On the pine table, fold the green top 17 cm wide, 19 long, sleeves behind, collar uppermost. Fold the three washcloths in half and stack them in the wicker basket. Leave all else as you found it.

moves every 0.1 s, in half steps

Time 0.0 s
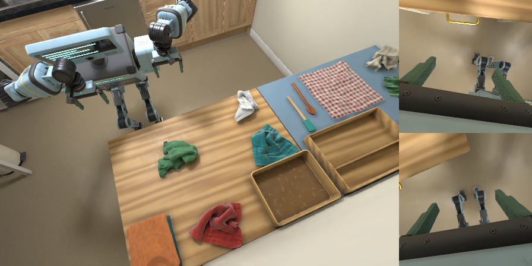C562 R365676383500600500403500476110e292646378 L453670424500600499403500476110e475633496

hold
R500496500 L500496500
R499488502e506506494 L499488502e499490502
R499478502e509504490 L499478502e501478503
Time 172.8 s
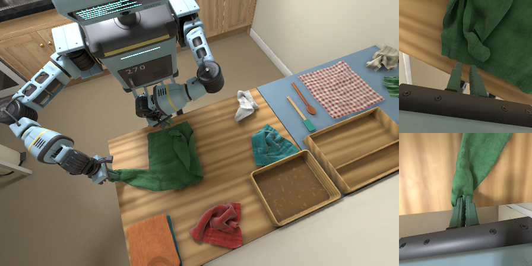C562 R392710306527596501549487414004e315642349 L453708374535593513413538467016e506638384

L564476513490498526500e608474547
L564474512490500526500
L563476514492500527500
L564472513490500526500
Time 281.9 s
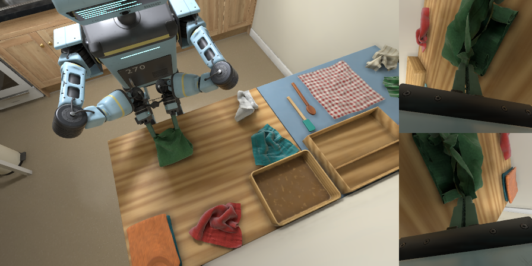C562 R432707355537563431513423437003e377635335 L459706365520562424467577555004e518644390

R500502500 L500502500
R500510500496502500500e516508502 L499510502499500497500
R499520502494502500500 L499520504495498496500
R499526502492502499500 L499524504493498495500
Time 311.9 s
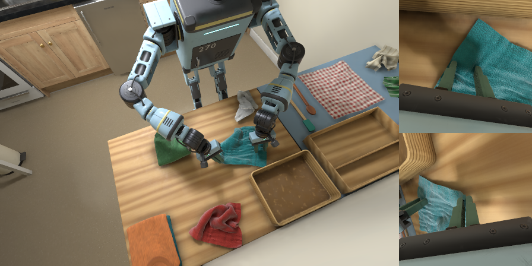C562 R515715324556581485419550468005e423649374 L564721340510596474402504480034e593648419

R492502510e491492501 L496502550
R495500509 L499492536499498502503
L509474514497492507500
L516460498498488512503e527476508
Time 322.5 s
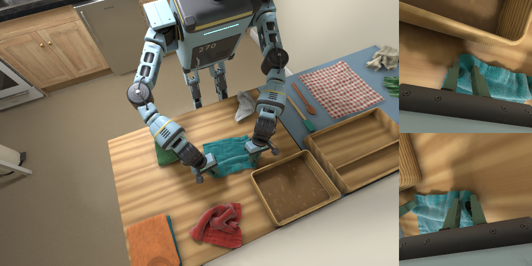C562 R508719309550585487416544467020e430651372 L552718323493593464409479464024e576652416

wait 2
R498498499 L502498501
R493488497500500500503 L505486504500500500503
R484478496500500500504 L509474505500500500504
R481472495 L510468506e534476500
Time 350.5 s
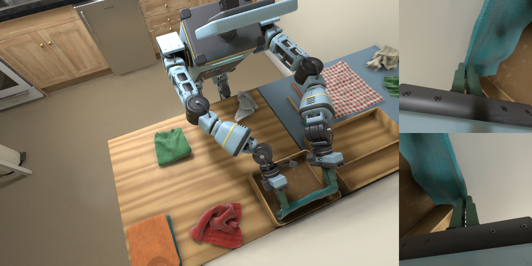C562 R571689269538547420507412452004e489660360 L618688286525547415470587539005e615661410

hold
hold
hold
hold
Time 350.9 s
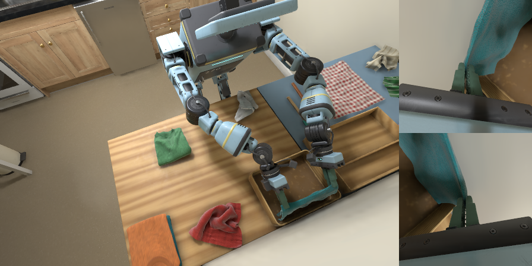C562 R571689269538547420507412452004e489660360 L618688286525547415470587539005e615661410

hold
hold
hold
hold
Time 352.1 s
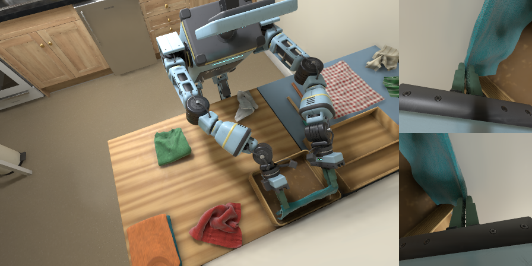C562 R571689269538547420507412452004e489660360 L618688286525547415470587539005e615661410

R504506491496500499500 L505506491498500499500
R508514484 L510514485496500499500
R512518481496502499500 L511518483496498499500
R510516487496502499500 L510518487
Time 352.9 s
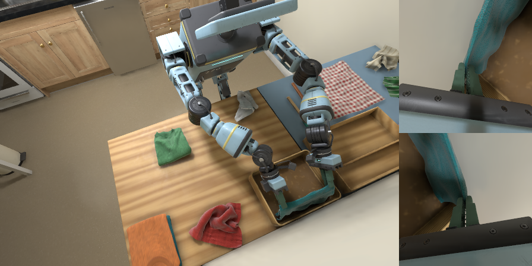C562 R571695270537552423509416447004e491662361 L618694287523552418469584544005e615663409

R485524537522498509500 L486524535522502509500
R485528537524496509500 L485526537523504511500
R485530537526496510500 L485528539525506512500e515492506
R485530539528496511500 L485530539526506510500
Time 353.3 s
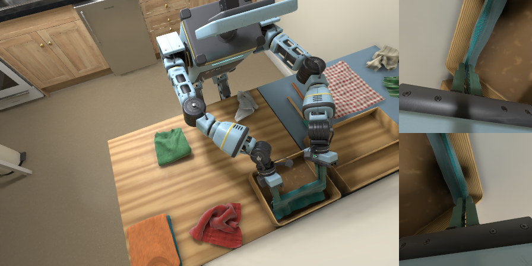C562 R568702278535569436517428432004e486662359 L615701296516569429464571561005e619662412

R485530537526496510500 L485530537526504510500
R486532535526496510500 L486532535526504510500
R486534535526498510500 L486534535524504509500
R486534535524498509500e504498500 L486534535524504509500
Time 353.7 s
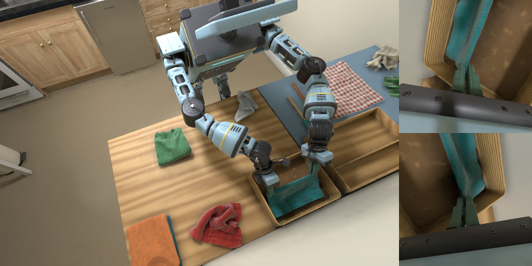C562 R565709286530582451523444421004e485662358 L612708304509581442462556573005e620663412

R488530532520498508500 L488530532520502508500
R487524527517498507500 L488524525517502507500
R490524526517498507500 L490524526515504506500
R491524524515498506500 L491522524515502506500
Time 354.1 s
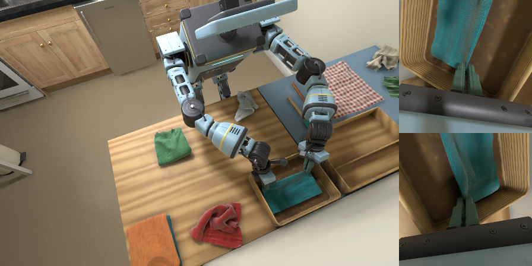C562 R562714292527589462527455415004e485663358 L610713310503588453461544581005e620664412

R494516515509498504500 L496514516509502504500
L496504505
R500498500502500501500
L500500500
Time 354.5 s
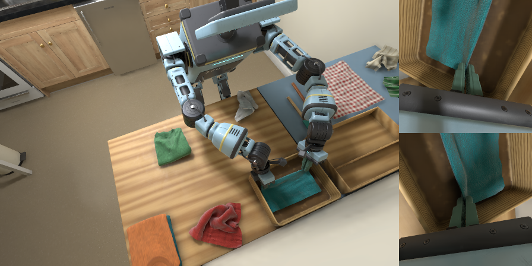C562 R562715293526590465528458414004e485664358 L609714311502589455461542582005e620665412

hold
R500500500500500500512 L500500500500500500511
R499500502
R499500504500500500522 L499500502500498500519
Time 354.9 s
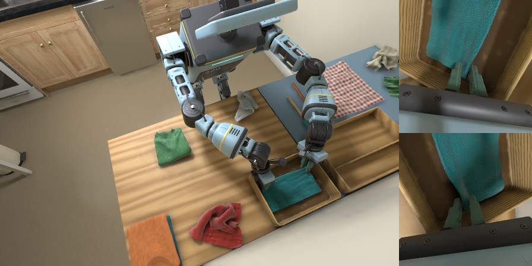C562 R562715294526590465528458414023e485664358 L609714311502589455461542582023e620665412

L499500504
R497496503 L499496504500500500500
R497484503 L499484504
R499470504 L499470504
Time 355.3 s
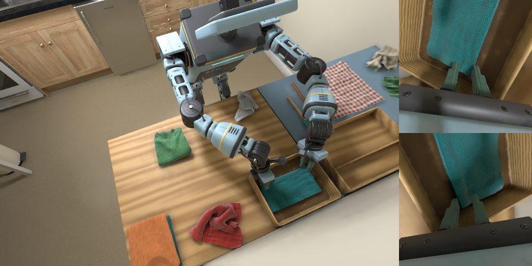C562 R561713294526590465528458414026e483663358 L609712312502589455461542582025e621664413

R500464504 L499464504
R499462504500500500504 L499462502500500500505
R497450497498500499500 L507450498498500499500e504470501
R493436491496500499500 L511436498494500498506e509462505
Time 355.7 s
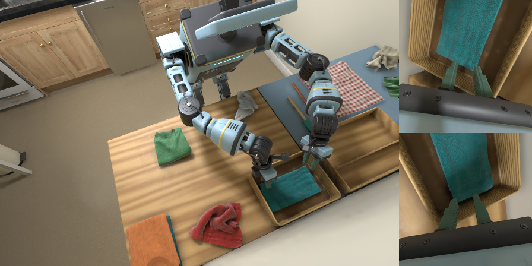C562 R561703294526589464528457414030e482659357 L610703312503589454461543581032e622659413

R490428487494502498500 L514426497494498498500
R492430488493502497500 L512430496494498498500
R494460493 L507458498496500499500
R499486497498500499503
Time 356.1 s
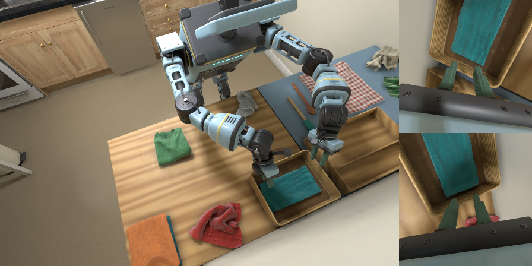C562 R559692292527588460527453416030e480653357 L612691312504587451461546580032e623653414

hold
hold
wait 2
R484500496504512495500 L489496528504492506500
R468498490509524488503 L478494556508484512503
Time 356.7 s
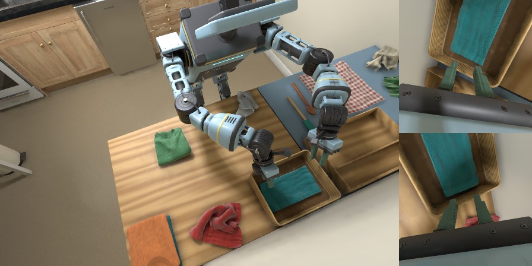C562 R558692292527587460523454415033e479653357 L611691314504588452459545579032e624653416

R458496488510528487500 L476490568511480515500
R461498491510528487500e462496492 L473490569511480515500e535488531
R461500489510528487500 L473490569511480515500e534488533
R461498489510528485500 L472492571511480515500e533492532
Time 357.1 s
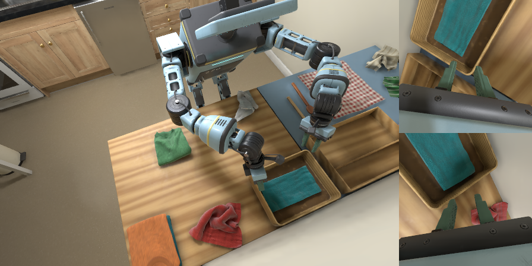C562 R550691290528587460500459409036e471652355 L605689329501591459443534575035e632651423

R459496488510528485500 L474496573513478516500e532494534
R459500488510528487503 L477502577514476514503
R468508488510526487500 L476504579514474514500
R475522488511524487500 L476504579513474516500
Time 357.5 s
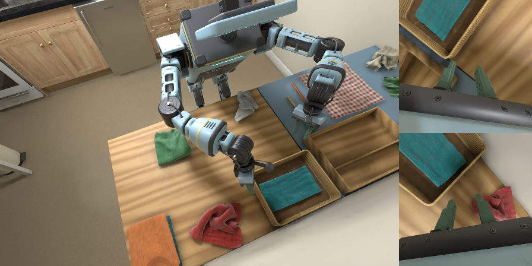C562 R542692287529587461477467409039e464654354 L600689345497594467428521566038e639651429

R477528487511524487500 L476506579513474516500
R475526486511524487500 L474506578513474516500e527500536
R477526487510524487500 L474506578514474514500
R475526486510524487503 L475504574512476513500
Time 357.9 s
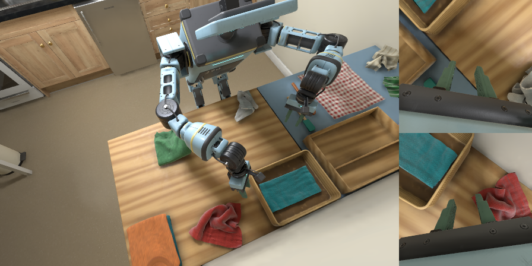C562 R537697284531587463458477412039e460658354 L595690362492596475415507552038e645651437

R475530486511524487500 L486504548508484507503
R477524487511522487500 L496500516503494503500
R477526487510522487500
R475526486510524487500
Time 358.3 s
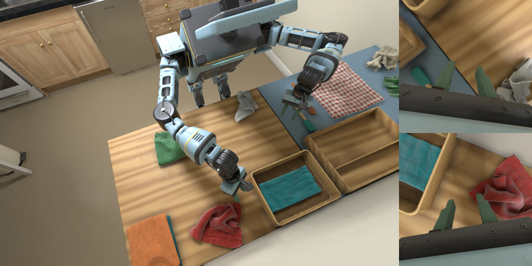C562 R532703281533587464442489419042e457662354 L593691368490597477411502546041e646652439

R477526487510524487500
R479522488510522487503
R486516492507514492500
hold
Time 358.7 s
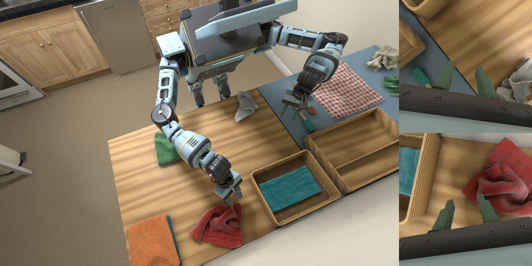C562 R527708279535587465430500429045e454665354 L593691368490597477411502546041e646652439

hold
hold
hold
hold
R509516493500502500496
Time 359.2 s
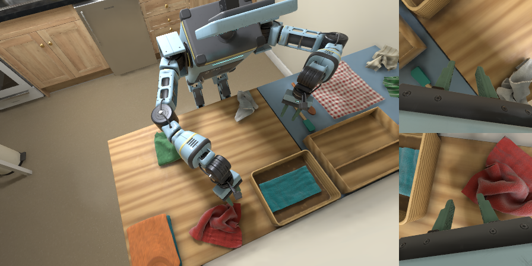C562 R527708279535587465430500429045e455665354 L593691368490597477411502546041e646652439

R516532487500504500493
R521542485502504501500
R519540484501504503500e543508504
R513536490
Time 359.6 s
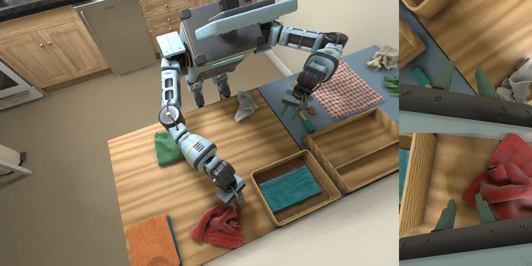C562 R531716276534587465428500431038e463668354 L593691368490597477411502546041e646651439

R503530497
R498530499
R498526499500500500491
R499516497
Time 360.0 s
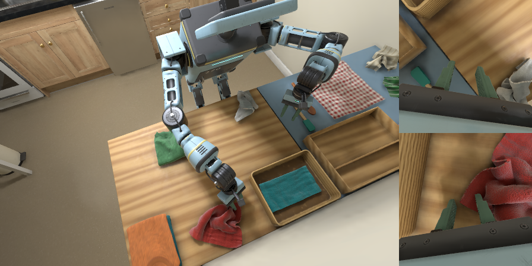C562 R532722275533587465427500431037e465670355 L593691368490597477411502546041e646651439

R497506497500500500483 L500500500
R496504494
R494504493500500500490
R494504493500500500490
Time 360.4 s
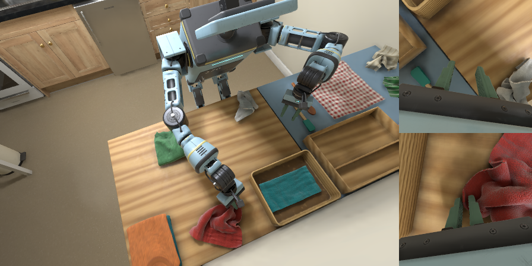C562 R531722274533587464427499431010e465670355 L593691368490597477411502546041e646651439

R496504494502500501495
R494504493502500501495
R495504496
R495504496
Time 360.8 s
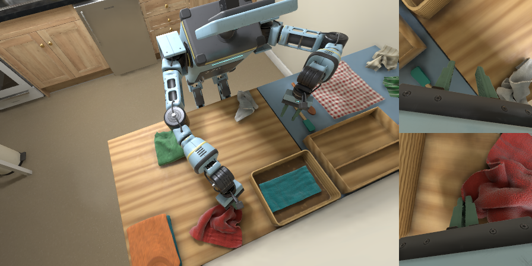C562 R530722273533587465428500431003e466670355 L593691368490597477411502546041e646651439

hold
hold
hold
hold
R495484502500498500500
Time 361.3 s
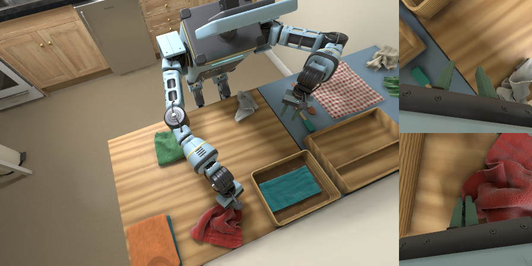C562 R530722273533587465428500431003e466670355 L593691368490597477411502546041e646651439

R494464504500496500500
R494450504500496500500
R495448507500496500500
R487440512502492501500
